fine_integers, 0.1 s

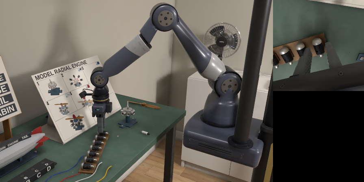R 477 285 43, -1 0 -100, 42 -91 0, 31. Base. Camera -212 1162 625, 48 -80 -35, -86 -52 2
47711,28504,4273,30691,6680,-85,3148,0,0,0

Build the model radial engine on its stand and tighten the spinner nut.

47725,28506,2485,30741,6691,-1,48,6,21,-4
